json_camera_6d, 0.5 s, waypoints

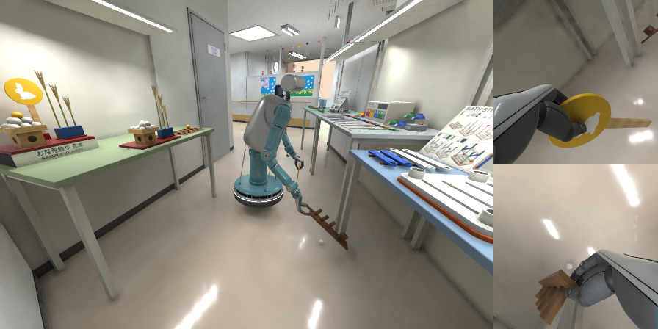R 451 334 1251, 87 43 -23, -32 86 41, 8, tips 15 37 124, 21 59 124, 5 60 125. L 516 40 1767, 5 95 32, -94 -7 33, 3, tips 16 -37 124, 21 -55 125, 3 -55 125. Base. Camera 1036, -1 -93 -37
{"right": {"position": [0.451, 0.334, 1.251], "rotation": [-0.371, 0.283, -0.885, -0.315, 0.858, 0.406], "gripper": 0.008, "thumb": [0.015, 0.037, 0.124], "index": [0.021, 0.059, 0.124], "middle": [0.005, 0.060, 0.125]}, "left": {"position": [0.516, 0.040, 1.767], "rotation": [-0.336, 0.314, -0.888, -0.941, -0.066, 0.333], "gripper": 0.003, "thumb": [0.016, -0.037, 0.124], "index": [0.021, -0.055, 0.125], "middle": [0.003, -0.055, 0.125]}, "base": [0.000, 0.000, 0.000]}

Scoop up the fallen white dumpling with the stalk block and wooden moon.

{"right": {"position": [0.418, 0.287, 1.253], "rotation": [-0.377, 0.282, -0.882, -0.310, 0.859, 0.407], "gripper": 0.000, "thumb": [0.017, 0.067, 0.108], "index": [0.020, 0.046, 0.119], "middle": [0.004, 0.048, 0.120]}, "left": {"position": [0.516, 0.039, 1.767], "rotation": [-0.336, 0.313, -0.888, -0.941, -0.066, 0.333], "gripper": 0.000, "thumb": [0.018, -0.059, 0.115], "index": [0.020, -0.040, 0.119], "middle": [0.004, -0.046, 0.122]}, "base": [0.000, 0.000, 0.000]}
